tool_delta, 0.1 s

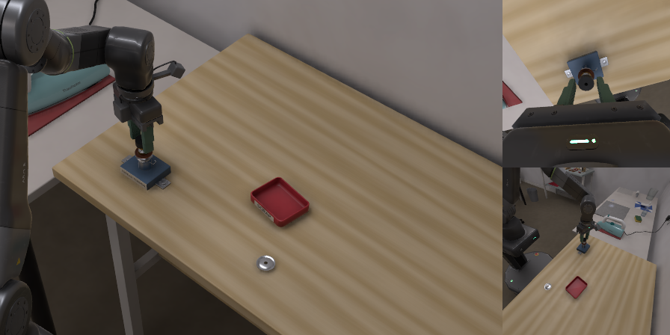R -205 1158 1216, 0 100 0, 58 0 -81, 40. Camera 1254, 1 71 70, 100 -1 0

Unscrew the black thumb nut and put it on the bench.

R501500500500500560500
